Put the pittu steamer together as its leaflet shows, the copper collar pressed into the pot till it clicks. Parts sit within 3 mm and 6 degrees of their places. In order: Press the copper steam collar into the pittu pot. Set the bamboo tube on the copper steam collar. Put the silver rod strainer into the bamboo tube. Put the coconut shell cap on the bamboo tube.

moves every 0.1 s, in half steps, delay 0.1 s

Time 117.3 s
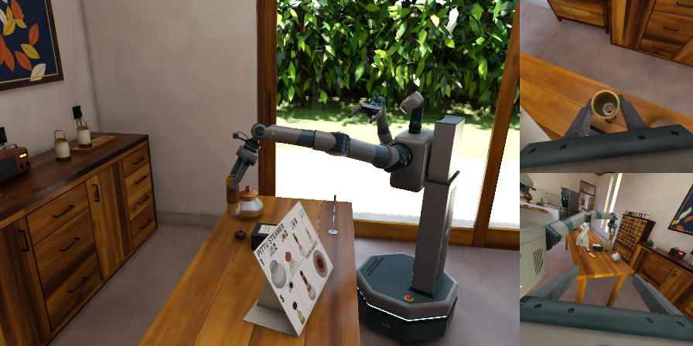C520 R649630860438526426422488561128e718691920 L464659654452586482465500594056e580616667

B509481499
B506487500
B503493500
hold
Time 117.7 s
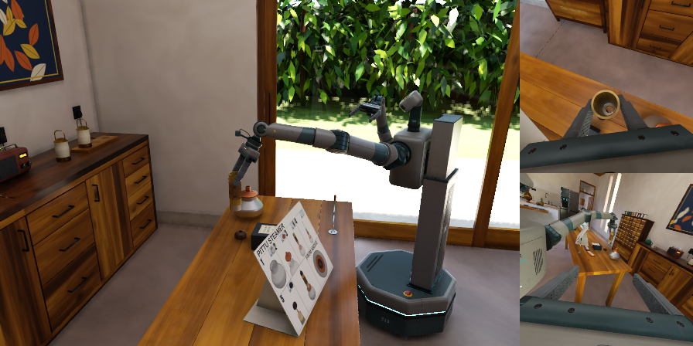C520 R651630869438526426422488561128e721691930 L466658662452586482466500594056e582616676

hold
hold
hold
hold
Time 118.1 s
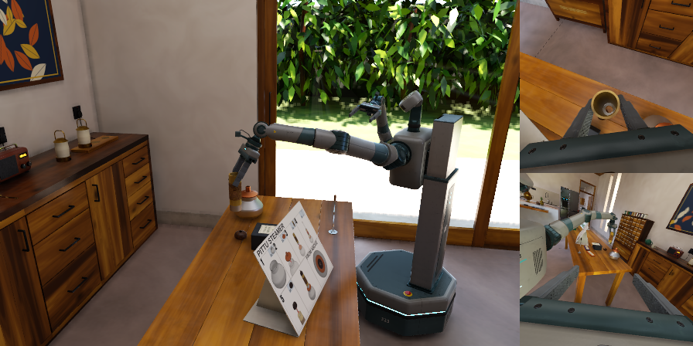C520 R651630868438526426422488561128e721691930 L466659662452586482466500594056e582616677

hold
hold
hold
L511486515500506500500
L517474532500512500500
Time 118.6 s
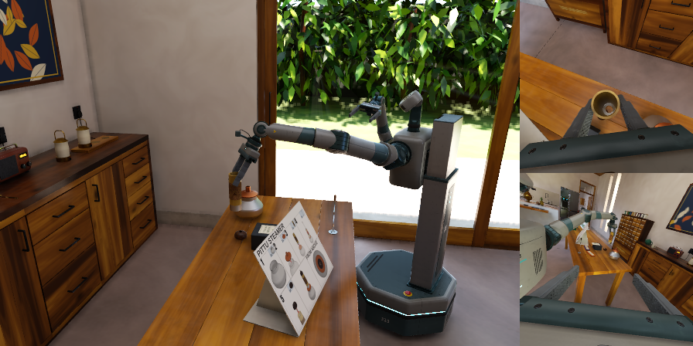C520 R651630868438526426422488561128e721691930 L466659662452586482466500594056e582616677

L528458552500522500500
L534448566500528500500
L536444573501530501500
L535446572501530501500
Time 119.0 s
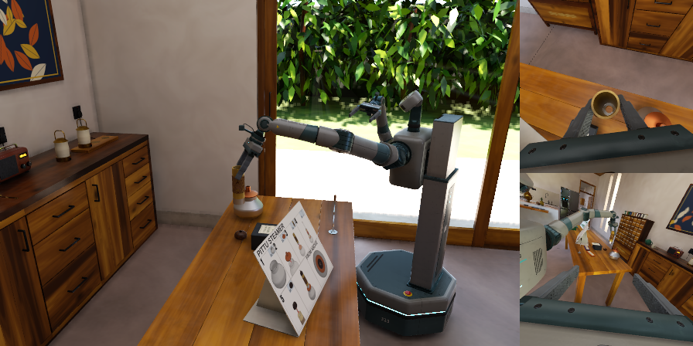C520 R651630868438526426422488561128e721691930 L470653671450586488478501597056e586614673

L528456558500524500500
L523468543500518500500
L515480525
hold
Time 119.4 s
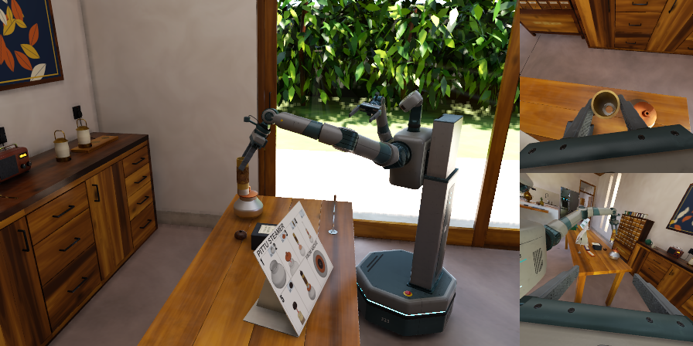C520 R651630868438526426422488561128e721691930 L474646680449586495491500600056e589612671

hold
L503494503500502500500
hold
hold
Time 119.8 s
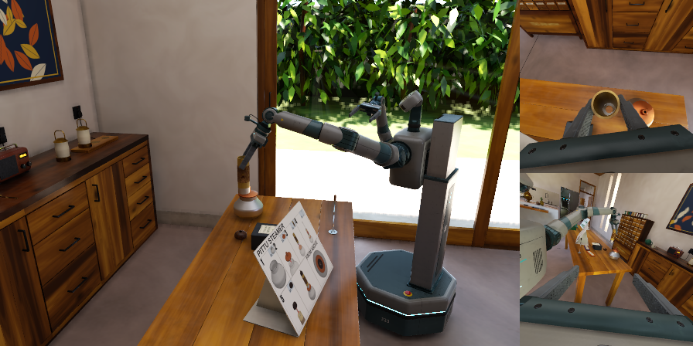C520 R651630868438526426422488561128e721691930 L474646681449586496492500600056e590611670

hold
L507496522
L510498549
L513498584
L515498608
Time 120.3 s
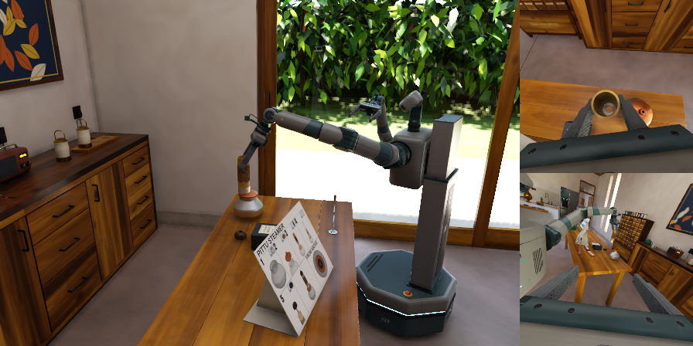C520 R651630868438526426422488561128e721691930 L475646684449586496493500600056e590611671

L517498624
L517500624
L515504608
L513508584
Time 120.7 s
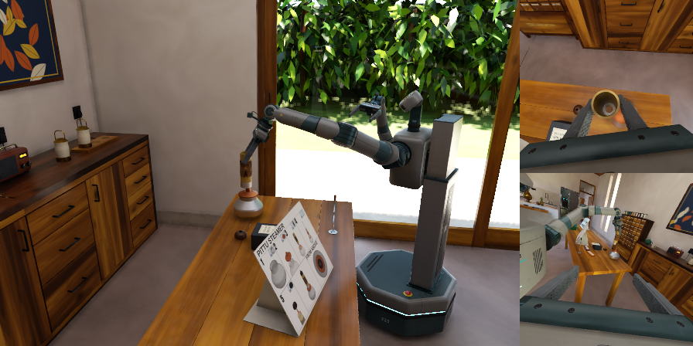C520 R651630868438526426422488561128e721691930 L477646703449586495492501600056e589606675

L510514555
L507522531
L505526513
L504530504
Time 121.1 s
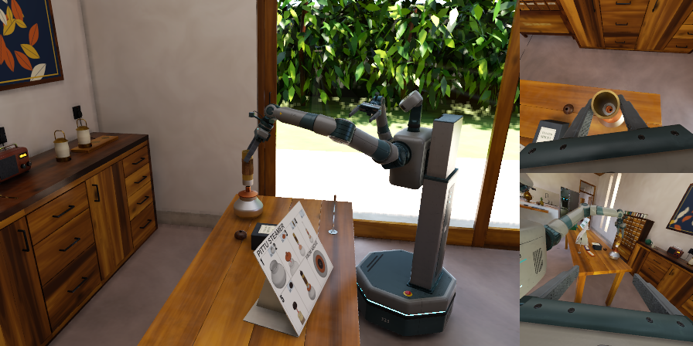C520 R651630868438526426422488561128e721691930 L478649715449586496493500600056e587604679

L503530500
L503530500
L503530500
L504528501
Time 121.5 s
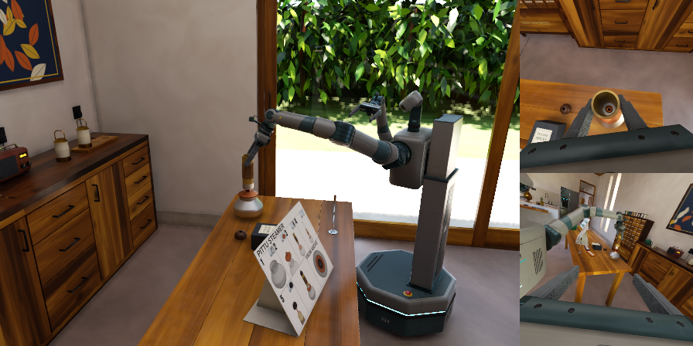C520 R651630868438526426422488561128e721691930 L478654715449586496493500600056e587607677

L504518501
L504508501503500500500
hold
hold
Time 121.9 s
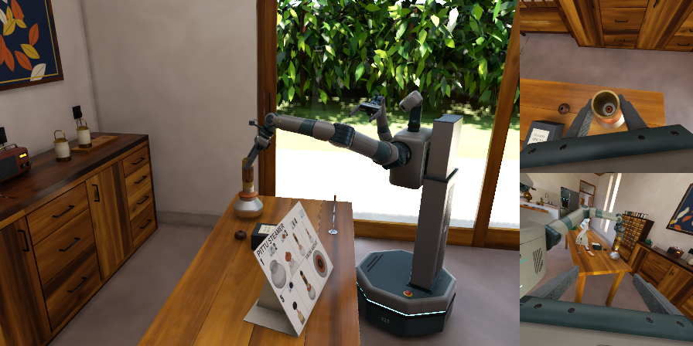C520 R651630868438526426422488561128e721691930 L478658715448586496493500600056e587608676

hold
L504500501501500499536
hold
hold
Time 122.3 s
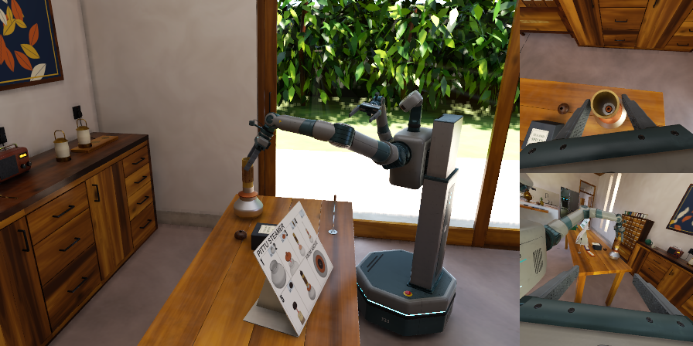C520 R651630868438526426422488561128e721691930 L478659716449586496493500600088e587608676

hold
hold
hold
L503474500499498501500
L503450497499494501500
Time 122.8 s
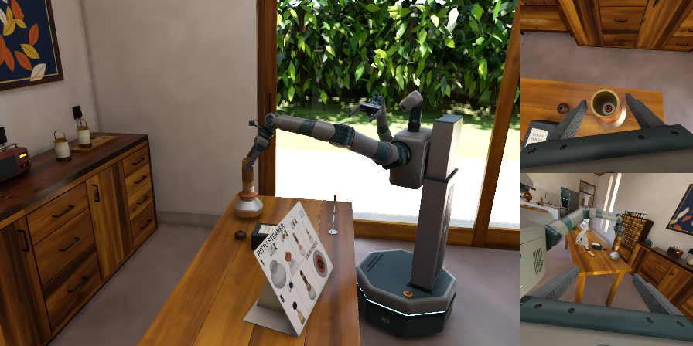C520 R651630868438526426422488561128e721691930 L478659715449586497493500600092e587609676

L507416495500492500500
L514398488500488500500
L528402475500484500500
L545422457500478500500
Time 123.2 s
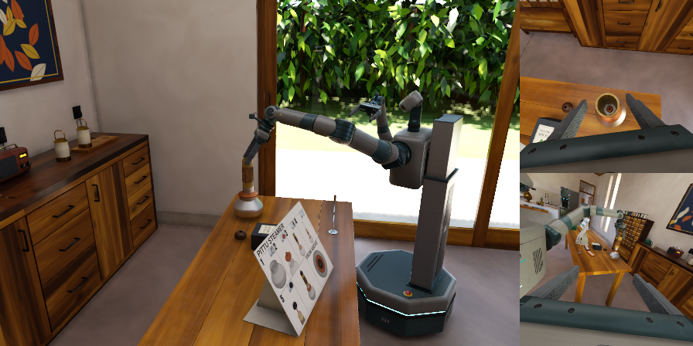C520 R651630868438526426422488561128e721691930 L478648714449586494489500599092e588604679

L566460433500470500500
L585492415500464500500
L599518409500464500500
L606532413500468500460
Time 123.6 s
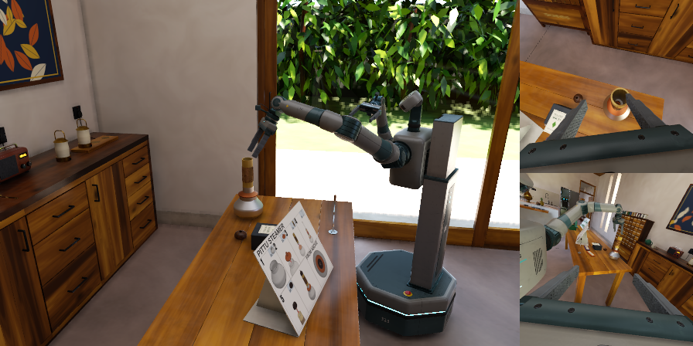C520 R651630869438526426422488561128e721691930 L488639705450586487473500596092e594601673

L608538425500474497460
L607538438500478497460
L604536451500480497489e529584435
L599532460500482497500e527576446
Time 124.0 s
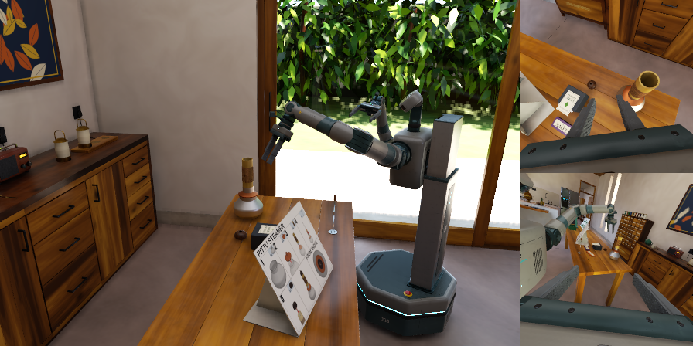C520 R651630868438526426422488561128e721691930 L505645691453586479458499591050e603612657

L592530467499482499500e537546456
L597530467497476497500e560494463
L610532462498466496500e583448470
L625536457500458497500e596432474
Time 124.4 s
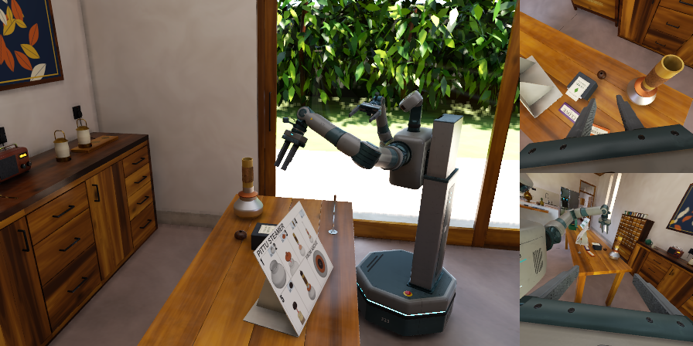C520 R651630868438526426422488561128e721691930 L520650685455585474448499586048e610622648

L634538457500454497500e604424481
L638542458501454496500e598440484
L640542459501454496500
L640542462503456497500
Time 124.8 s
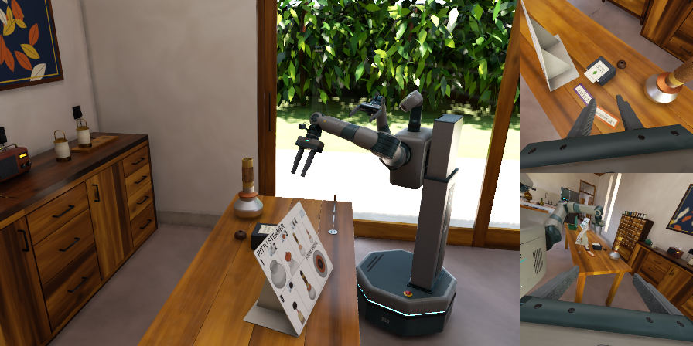C520 R651630868438526426422488561128e721691930 L542657678463586464429499570048e627610644

L640540465501458499500
L636538469501462499500
L626534474500466497500
L605528479501472496500
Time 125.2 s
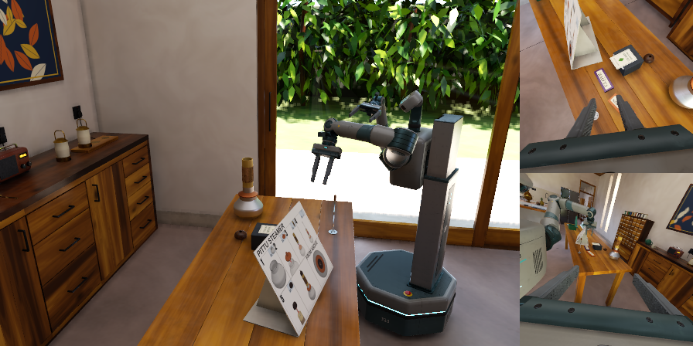C520 R651630868438526426422488561128e721691930 L565664671473586456414499551048e643606641

L580522483501480496500
L550514489501488499500
L527506494
hold
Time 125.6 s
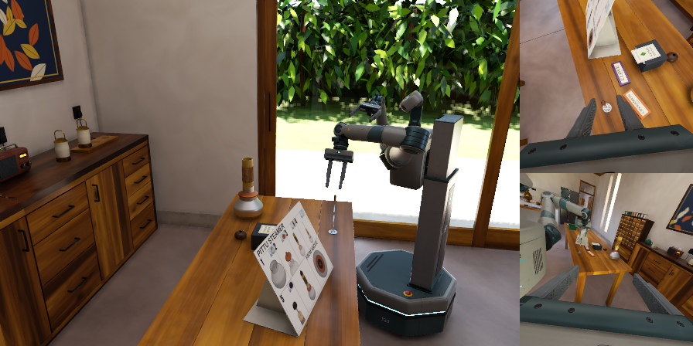C520 R651630868438526426422488561128e721691930 L580668668480586454408500539048e653605640

hold
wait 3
L500500500
hold
hold
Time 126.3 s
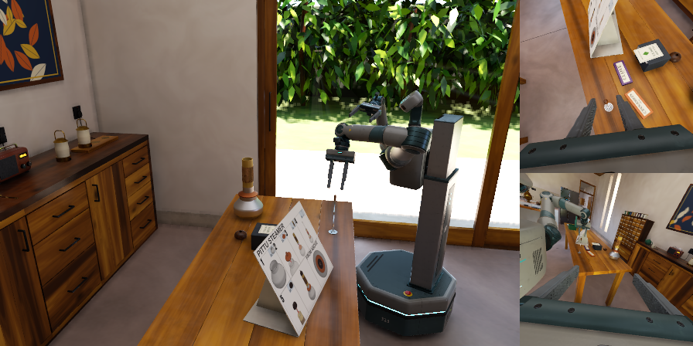C520 R651630868438526426422488561128e721691930 L581669668481586453407500538048e654604640

hold
L501508487
L500520479
L500536479500498500500
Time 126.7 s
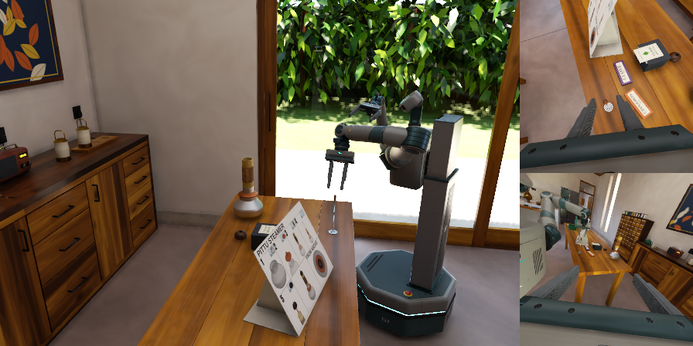C520 R651630869438526426422488561128e721691930 L580669668481586453407500538048e654605640

L502550486
L501552493e487522491
L503546497
L501534499
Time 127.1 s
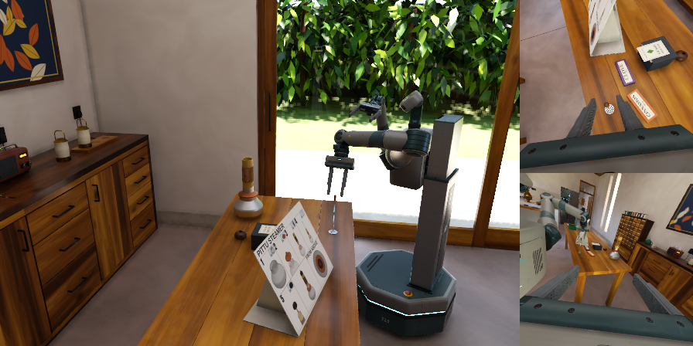C520 R651630868438526426422488561128e721691930 L580677665481586453407500537048e654607638

L503524500
L503514500
L503506500
hold
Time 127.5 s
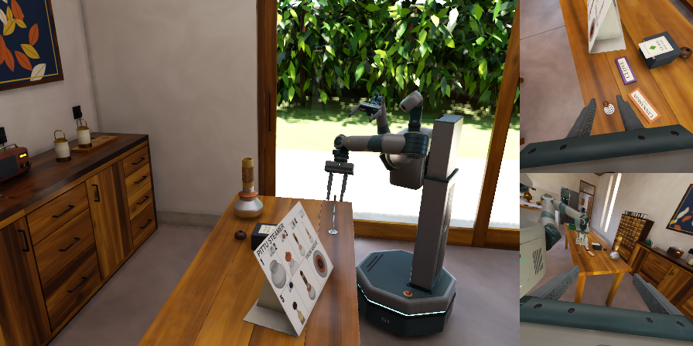C520 R651630868438526426422488561128e721691930 L580682665481586453407500537048e653609638

hold
L503498500500500500460
L503498500500500500460
L503498500500500500469
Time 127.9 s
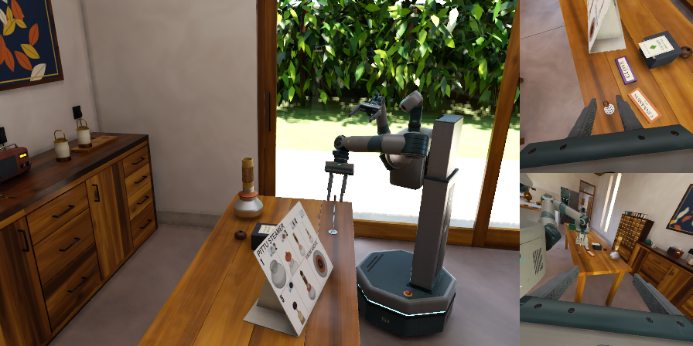C520 R651630868438526426422488561128e721691930 L580682665481586453407500537031e653610638

hold
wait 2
L500476500500502500500
L500454500500506500500
L493422505500510500500
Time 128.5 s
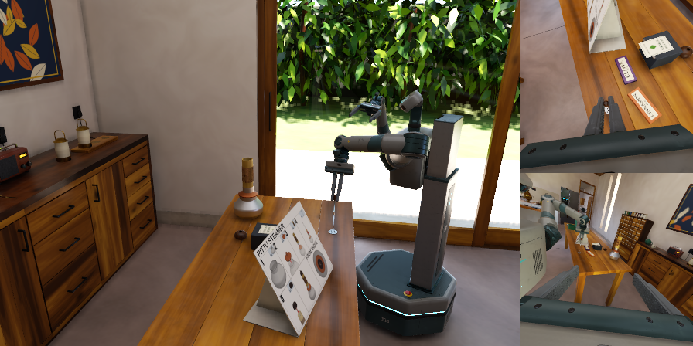C520 R651630868438526426422488561128e721691930 L580681665481586453407500537011e653609638

L482402511500514500500e505478510
L461392522500520500500e482480511
L441394533500526500500
L426400540500530500500
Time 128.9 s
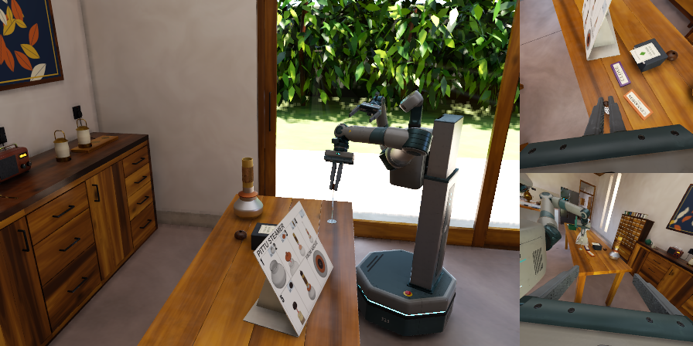C520 R651630868438526426422488561128e721691930 L577667666478587455410500544011e654606639

L416404545500530500500
L415406547500530503500e448450539
L412408550500532503500e453442546
L410408551500532503500
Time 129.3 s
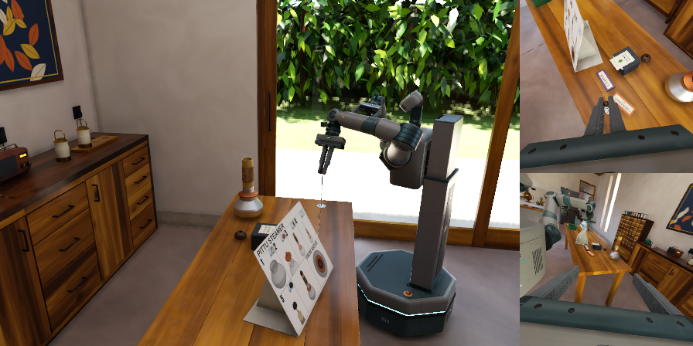C520 R651630868438526426422488561128e721691930 L563650674472587460419501559011e644601643

L408410551500532503500
L405414551500530503500
L405418551500528503500
L404422553500528503500
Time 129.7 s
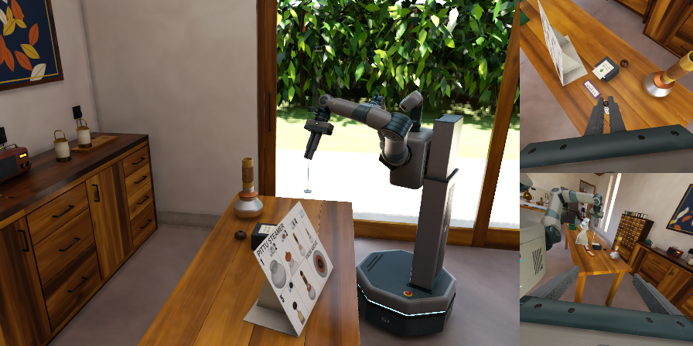C520 R651630868438526426422488561128e721691930 L548635682464587465431501572011e635593651

L402424554500528503500
L399426557500532503500
L398428559500538503500
L397430560500542503500
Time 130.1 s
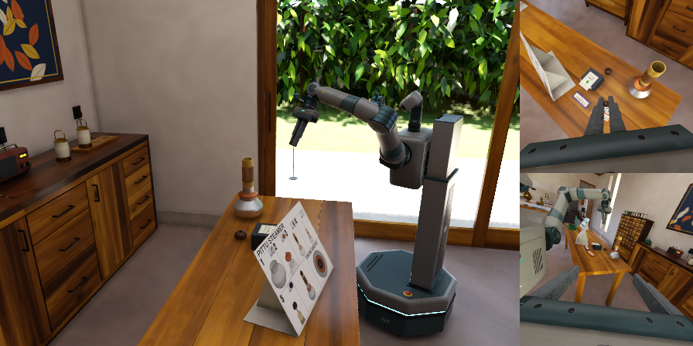C520 R651630868438526426422488561128e721691930 L531622692459587472444500583011e624587661

L395432559500542503500
L395434559500542503500
L397436560499540504500
L402442557499538504500
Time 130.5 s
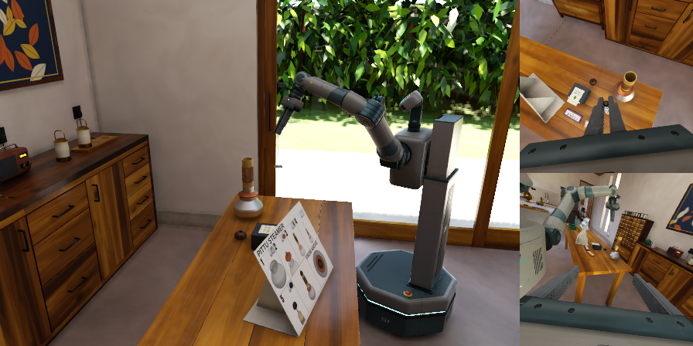C520 R651630868438526426422488561128e721691930 L513611702454587483465500594011e612583673

L409446553499534504500
L429458543500526503500
L448468531500518503500
L471480517500510503500
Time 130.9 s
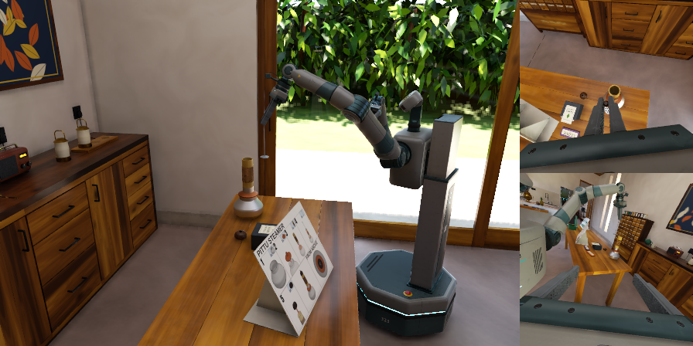C520 R651630868438526426422488561128e721691930 L497602711451587492485500599011e602581687

L489488506500506503500
hold
L503496500
hold
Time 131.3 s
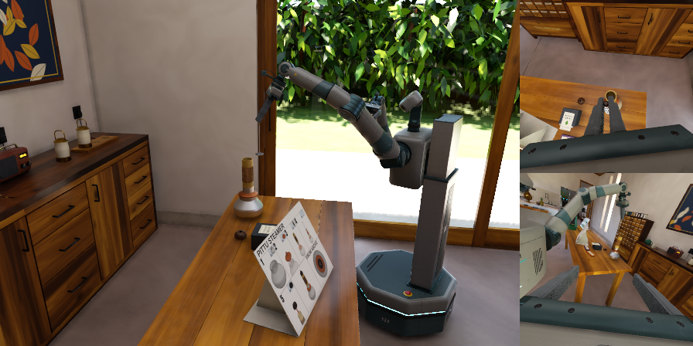C520 R651630868438526426422488561128e721691930 L493600713450586495490500599011e599580691

hold
L482500502
L459500503
L435502506
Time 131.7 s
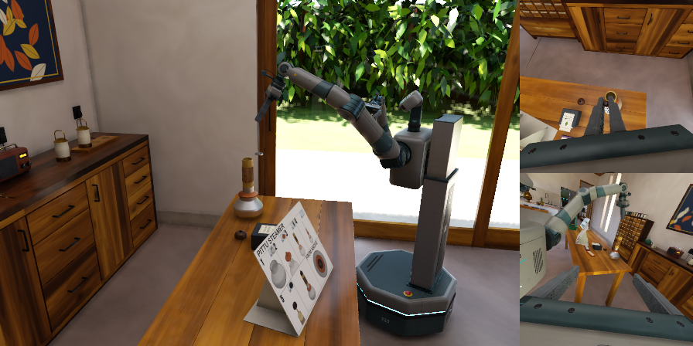C520 R651630868438526426422488561128e721691930 L492600714450586495490500599011e598581692

L427506509
L438514509
L461520505
L482526499
